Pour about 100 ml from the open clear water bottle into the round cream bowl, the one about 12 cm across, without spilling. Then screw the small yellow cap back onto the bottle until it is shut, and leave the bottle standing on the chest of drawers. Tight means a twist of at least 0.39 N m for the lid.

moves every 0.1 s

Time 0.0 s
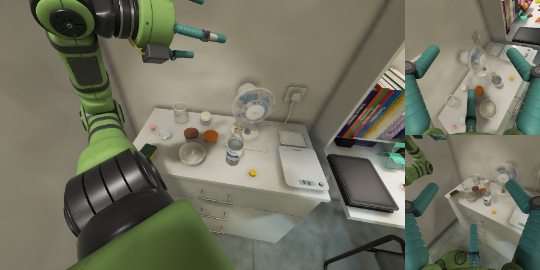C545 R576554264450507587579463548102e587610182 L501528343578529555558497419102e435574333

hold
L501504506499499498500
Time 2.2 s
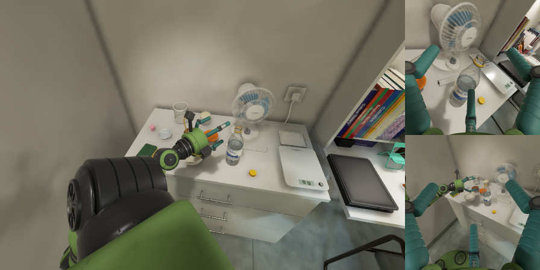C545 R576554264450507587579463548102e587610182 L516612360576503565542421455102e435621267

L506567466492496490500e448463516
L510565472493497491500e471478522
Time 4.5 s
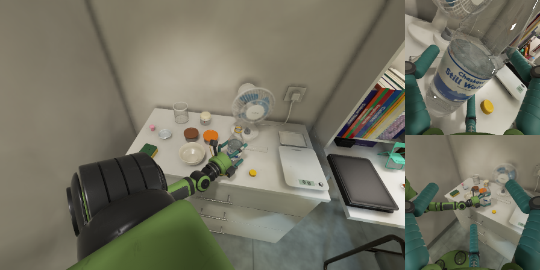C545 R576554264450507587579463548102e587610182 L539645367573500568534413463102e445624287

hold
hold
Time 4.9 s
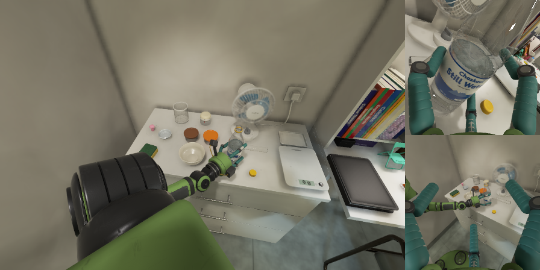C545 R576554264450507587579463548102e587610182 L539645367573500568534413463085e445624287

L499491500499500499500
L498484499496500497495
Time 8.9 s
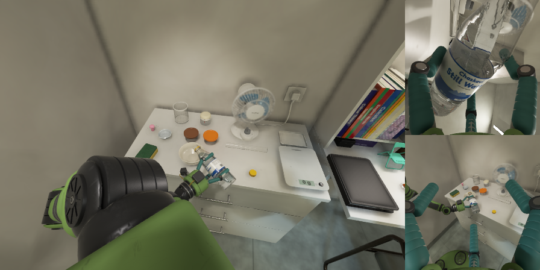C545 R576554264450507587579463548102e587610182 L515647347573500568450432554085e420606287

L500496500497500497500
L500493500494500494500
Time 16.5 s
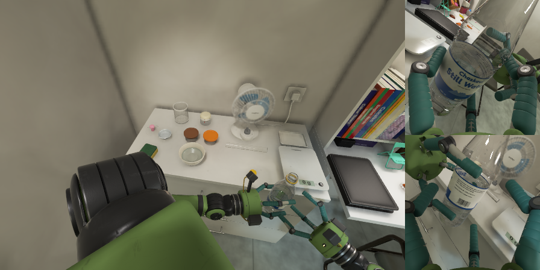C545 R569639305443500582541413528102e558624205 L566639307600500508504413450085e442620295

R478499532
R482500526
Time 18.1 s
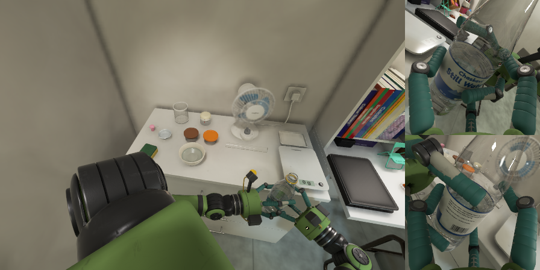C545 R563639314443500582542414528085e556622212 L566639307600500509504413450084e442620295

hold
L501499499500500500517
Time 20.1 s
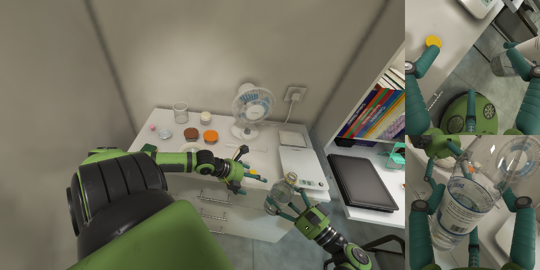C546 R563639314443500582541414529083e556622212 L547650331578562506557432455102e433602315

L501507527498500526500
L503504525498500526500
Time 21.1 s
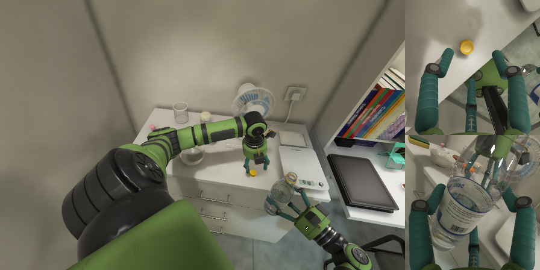C545 R563639314443500582541414529083e556622212 L552648347519598501589484458066e471599332

L509506511499501522500
L507515508499500517500
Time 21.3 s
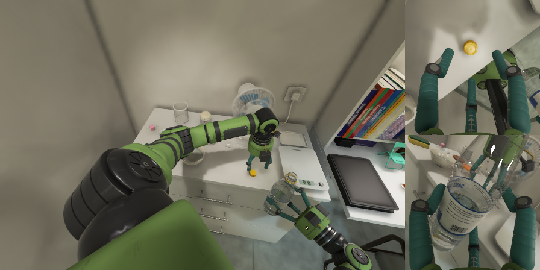C545 R563639314443500582541414529083e556622212 L554649349506600500590494457066e481598332

L503520504
L501518502
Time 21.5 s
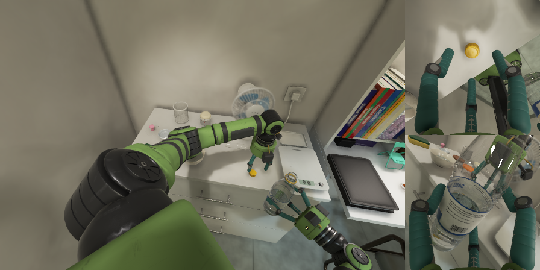C545 R563639314443500582541414529083e555622212 L554652350500600500590500457066e486598332

L499512500
hold
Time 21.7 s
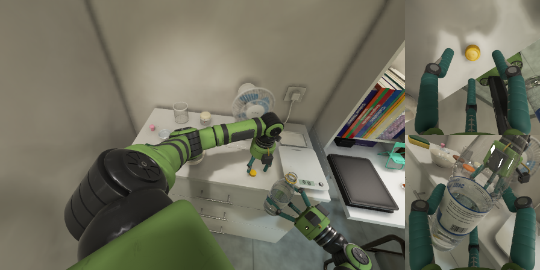C545 R563639314443500582541414529083e556622212 L555654350500600500590500457066e487598331

L500502500
hold
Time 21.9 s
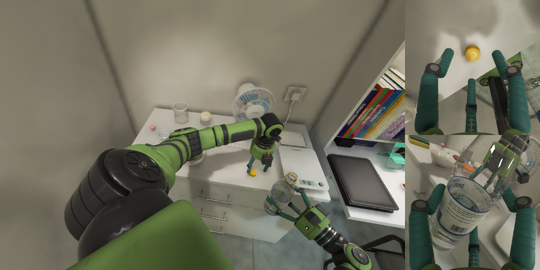C545 R563639314443500582541414529083e556622212 L555654350500600500590500457066e487598331

hold
L499507499500500500492
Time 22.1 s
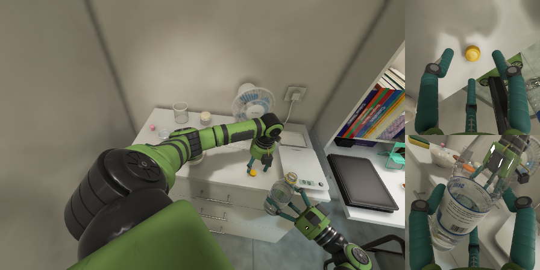C545 R563639314443500582541414529083e556622212 L555654350500600500591500457066e487598331

L498515498
L497522498
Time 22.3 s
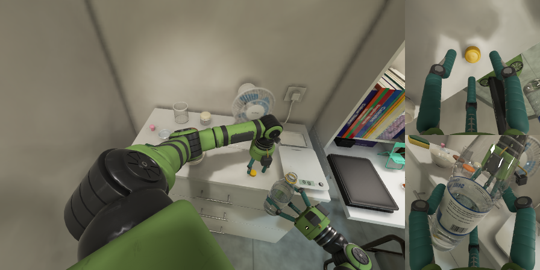C545 R563639314443500582541413529083e556622212 L554657350500600500591500458058e487599331

L498523498
L499520499
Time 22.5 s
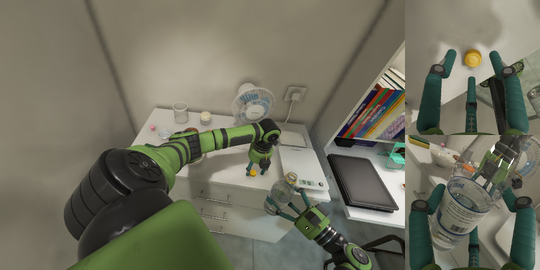C545 R563639314443500582541414529083e556622212 L554660350500600500591500458058e487600330

L499516499
L500511500
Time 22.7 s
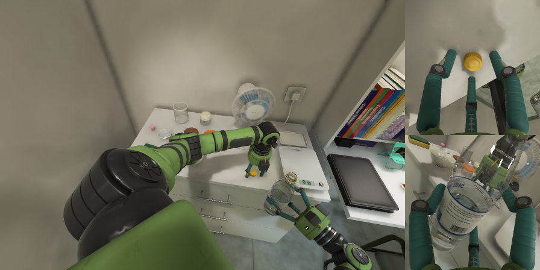C545 R563639314443500582541414529083e556622212 L554663349500600500591500457058e487601329

L500505500
hold
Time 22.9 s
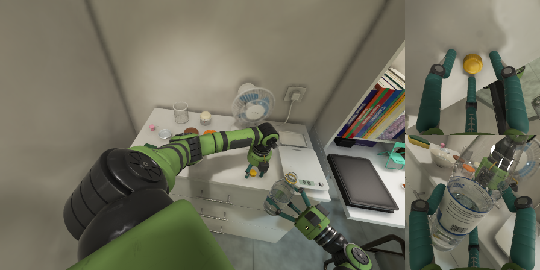C545 R563639314443500582541414529083e556622212 L554664349500600500590500457058e487601329

L500500500500500500460
L500500500500500500460
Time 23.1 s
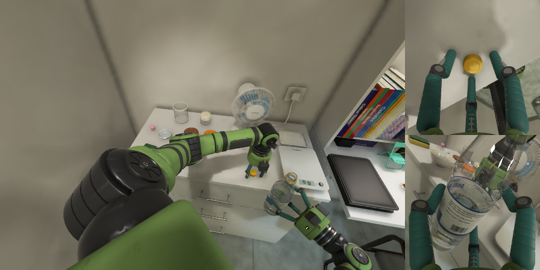C545 R563639314443500582541414529083e556622212 L554664349500600500590500457055e487601329

L500500500500500500460
L500500500500500500460
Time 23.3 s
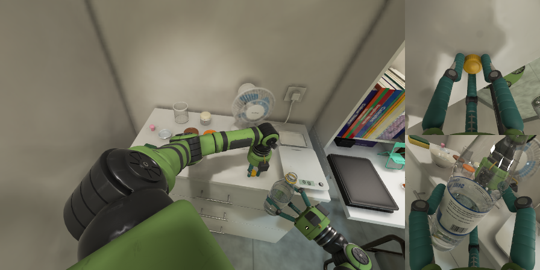C545 R563639314443500582541414529083e556622212 L554664350500600500590500457030e487601329

L500500500500500500490
L500500500500500500490
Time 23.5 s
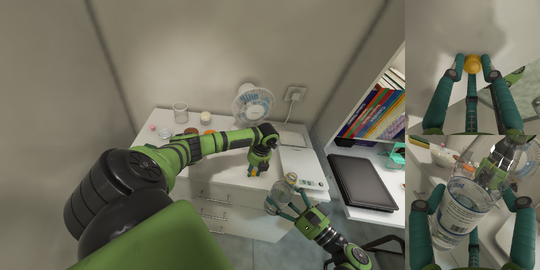C545 R563639314443500582541414529083e556622212 L554664350500600500590500457030e487601329

L500498499500500500490
L500489499500498500500
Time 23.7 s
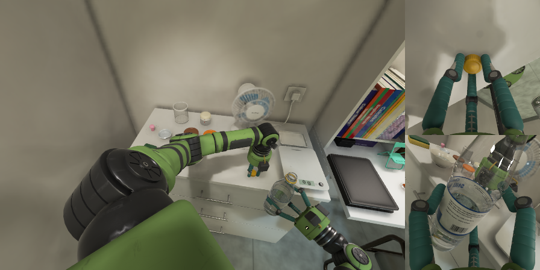C545 R563639314443500582541414529083e556622212 L554664349500600500590500457030e487601329

L500478499500494500500
L501461496500488500500
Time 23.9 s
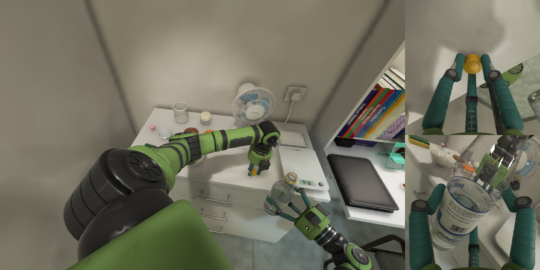C545 R563639314443500582541414529083e556622212 L554662349500600500591500459030e487601329

L502449490500483500500
L503440484500480500500
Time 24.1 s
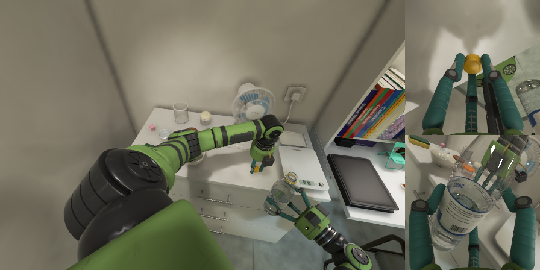C546 R563639314443500582541414529083e556622212 L554654348501600500594499467030e486599330

L504436481500478500500e505484510
L504434480499477501500e507475514
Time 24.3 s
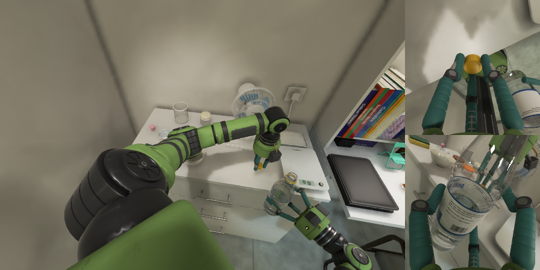C545 R563639314443500582541414529083e556622212 L555642345501600501598499481030e486598332

L504434479499476501500e507465519
L504434479499475501500e509459520
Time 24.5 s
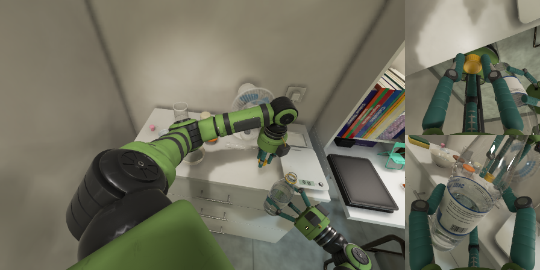C545 R563639314443500582541414529083e556622212 L556631341501600500600499494030e487593334

L504435478499475501500e510456519
L504435478499475500500e511453517
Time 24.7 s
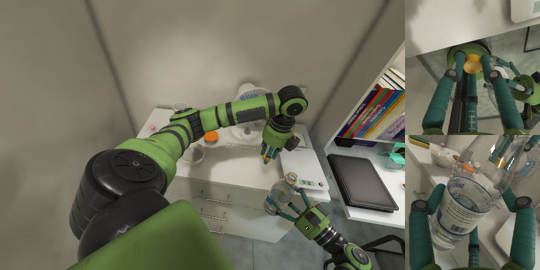C545 R563639314443500582541414529083e556622212 L556621338501600500600499508030e489586338

L504436477499476500500e512452514
L504442474499476500500e512453511
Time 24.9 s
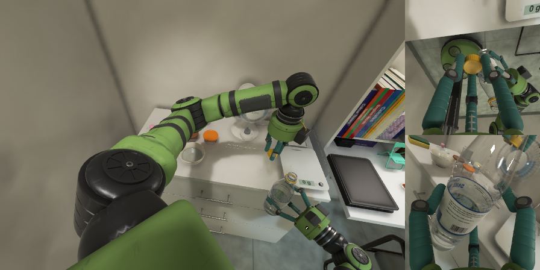C545 R563639314443500582541414529083e556622212 L557611334501600500598499522030e490579340

L505450470499476501500e514457507
L507463465499476501500e516464503
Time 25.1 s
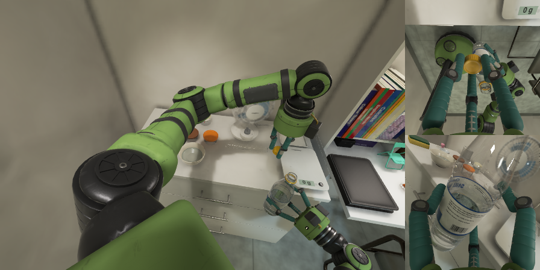C545 R563639314443500582541413529083e556622212 L558604331501600500595499531030e493572342

L509474460499476501500e517471500
L510486455500476500500e518473498
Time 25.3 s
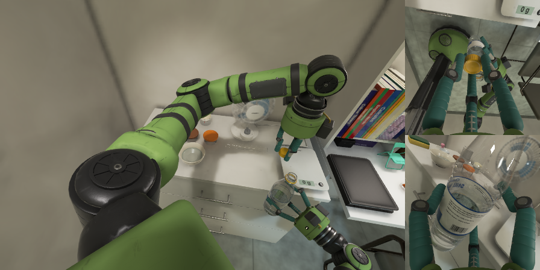C545 R563639314443500582541414529083e556622212 L559599323500600500589500546030e495566342

L510494453500477500500e519478496
L508499459500481500500e516480496
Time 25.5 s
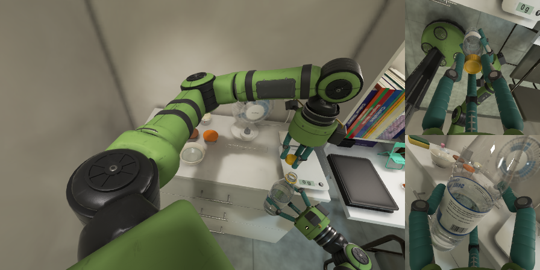C545 R563639314443500582541414529083e556622212 L561598318500600501584499555030e498562341

L506501468499483500500e512479497
L503501482499471500500e505482499
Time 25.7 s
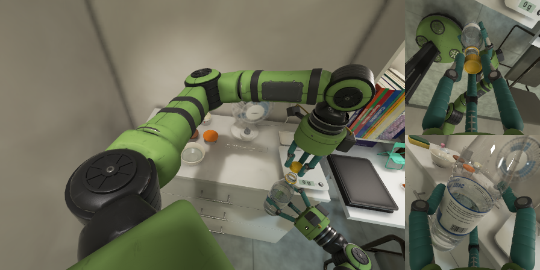C545 R563639314443500582541413529083e556622212 L562598312500600501578500563030e501559341

L502501492499455500500e501487500
L500500498499440500500
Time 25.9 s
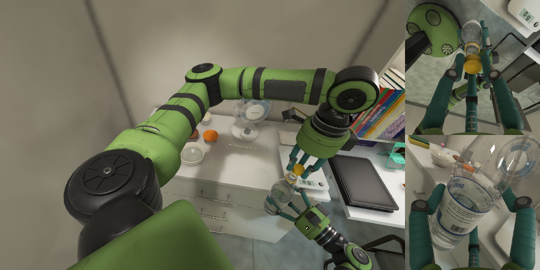C545 R563639314443500582541414529083e556622212 L562598310500600500564500577030e501556341

L500500499500434500500
L500500500500432500500
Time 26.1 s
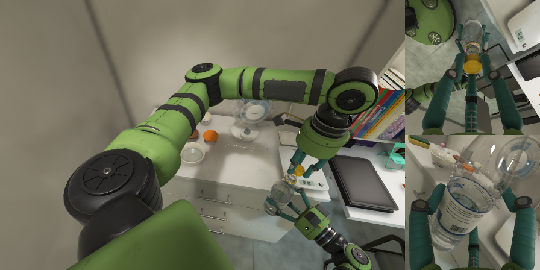C545 R563639314443500582541414529083e556622212 L562598309500600500524500597030e501556340

L500500500500432500500
L500500500500432500500
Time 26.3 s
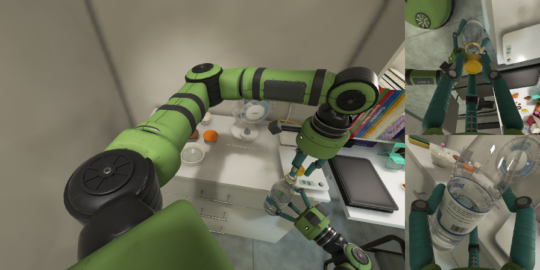C545 R563639314443500582541414529083e556622212 L562598309500600500487500599030e501556341

L500500500500432500500e499498501
L500500500500432500500
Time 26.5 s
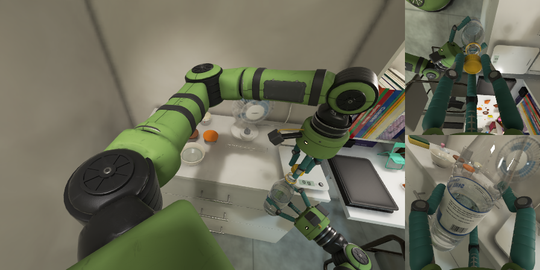C545 R563639314443500582541414529083e556622212 L562598309500600500451500587030e501556340

L500500500500432500500
L500499500499432500500
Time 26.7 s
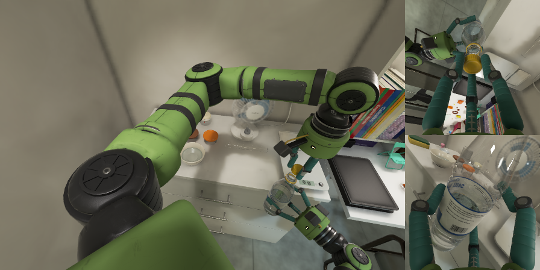C545 R563639314443500582541413529083e556622212 L562598309500600500429500570030e501556340

L499499500499432500500
L499500500499432500500e499498501
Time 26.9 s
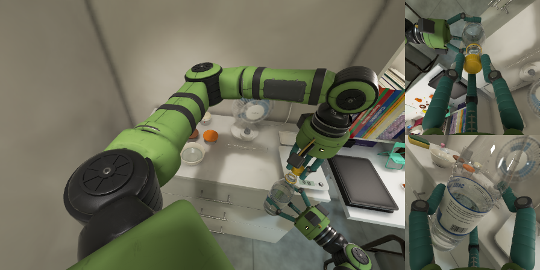C545 R563639314443500582541413529083e556622212 L562598310500600500405500530030e501556341

L499500500500435500500
L500500499500453500500
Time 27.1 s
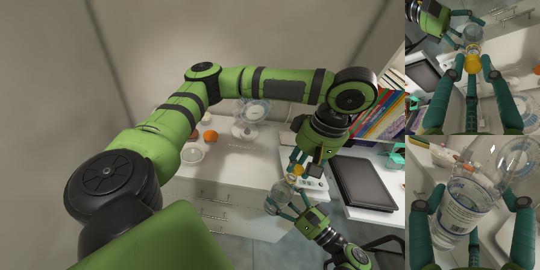C545 R563639314443500582541414529083e556622212 L562598310500600500400500495030e501556341

L500500499500473500500
hold
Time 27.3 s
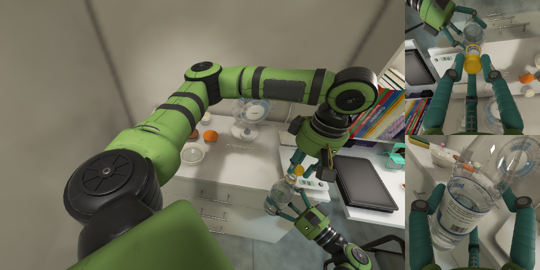C545 R563639314443500582541414529083e556622212 L562598309500600500402500481030e501555341

L500500500
hold
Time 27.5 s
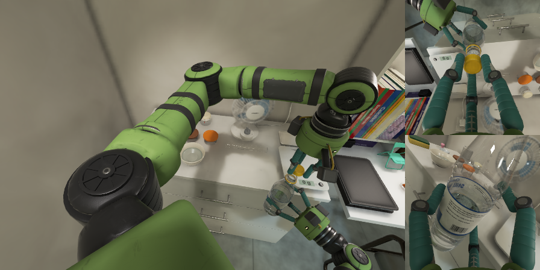C545 R563639314443500582541414529083e556622212 L562598309500600500402500480030e501555341

hold
L499506500
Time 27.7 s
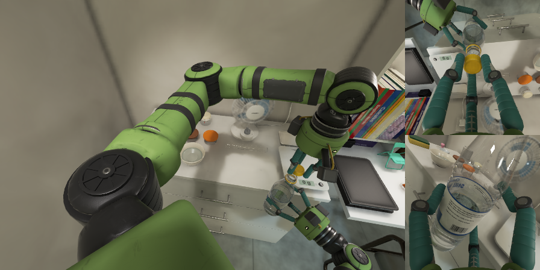C545 R563639314443500582541414529083e556622212 L562598310500600500402500480030e501555341

L499513500
L499518500
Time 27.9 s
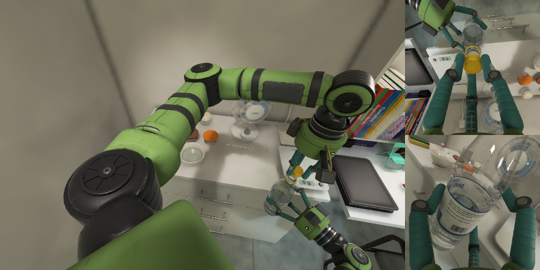C545 R563639314443500582541413529083e556622212 L562601310500600500402500480030e501556341

L499517500
L500515500
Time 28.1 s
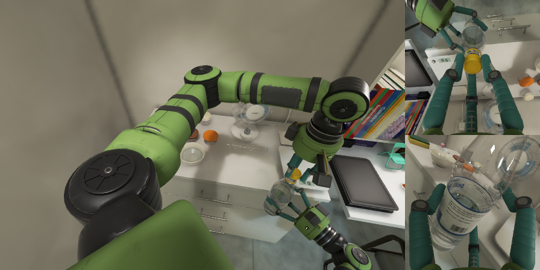C545 R563639314443500582541414529083e556622212 L562603310500600500402500480030e500558341

L500512500
L500510500
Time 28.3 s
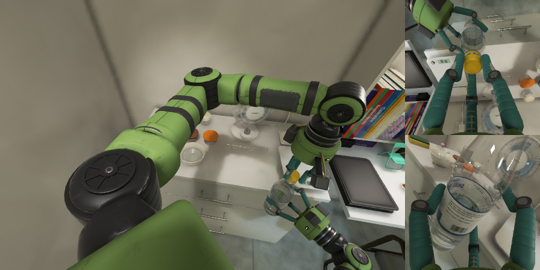C545 R563640314443501582541414529083e556622212 L562605310500600500402500480030e500559341

L500508500
hold
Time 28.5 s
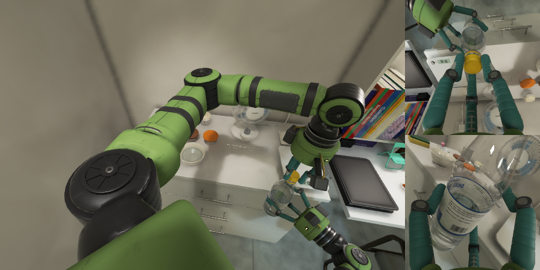C545 R563640314443501582541414529083e556622212 L562606310501600500402501480030e500559341

L500505500500501500500
L499504500500511500500
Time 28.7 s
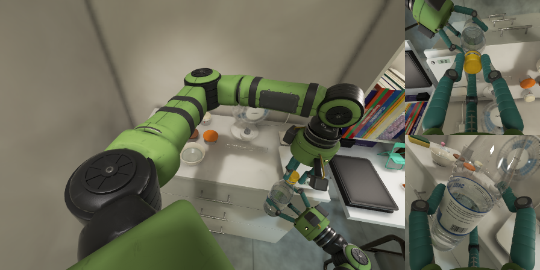C545 R563640314444501583541414529083e556622212 L562606310501600500402501480030e500559341

L499504500500523500500
L499505500500541500500e500498500
